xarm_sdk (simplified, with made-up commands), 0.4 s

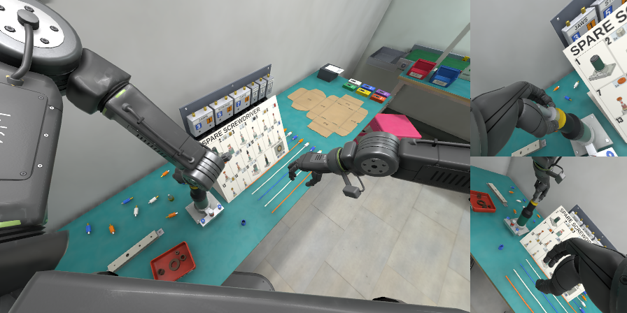R 402 -167 257, 0 0 -100, 50 87 0, 31, tips 13 18 105, 20 61 105, 5 61 105, -8 34 56, -18 33 50. L 398 155 222, 4 -2 -100, -56 -83 -1, 20, tips 10 -23 104, 21 -55 105, 5 -58 106, -9 -36 47, -18 -35 43. Base. Head 4 52. Camera 129 6 702, 61 5 -79, 8 -100 0
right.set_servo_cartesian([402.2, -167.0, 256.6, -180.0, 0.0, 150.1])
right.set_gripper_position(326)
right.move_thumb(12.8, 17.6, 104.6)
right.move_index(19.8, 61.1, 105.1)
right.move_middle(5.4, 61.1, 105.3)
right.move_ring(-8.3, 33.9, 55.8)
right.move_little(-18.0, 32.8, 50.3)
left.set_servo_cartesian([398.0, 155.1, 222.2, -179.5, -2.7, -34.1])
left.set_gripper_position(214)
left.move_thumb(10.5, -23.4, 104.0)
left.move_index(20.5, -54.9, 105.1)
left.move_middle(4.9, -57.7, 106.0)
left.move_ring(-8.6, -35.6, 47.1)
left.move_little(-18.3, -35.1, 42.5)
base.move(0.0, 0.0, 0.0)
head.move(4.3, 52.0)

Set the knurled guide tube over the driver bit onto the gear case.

right.set_servo_cartesian([402.1, -167.3, 256.6, -180.0, 0.1, 150.1])
right.set_gripper_position(322)
right.move_thumb(13.0, 17.5, 104.6)
right.move_index(19.7, 61.2, 105.1)
right.move_middle(5.3, 61.4, 105.3)
right.move_little(-17.8, 32.8, 50.4)
left.set_servo_cartesian([397.0, 154.3, 221.8, -179.5, -2.6, -46.9])
left.set_gripper_position(59)
left.move_thumb(16.1, -35.8, 101.1)
left.move_index(18.9, -47.9, 103.1)
left.move_middle(4.7, -47.7, 102.8)
left.move_ring(-8.7, -35.8, 47.0)
left.move_little(-18.0, -35.1, 42.4)
base.move(0.1, 0.1, 0.0)
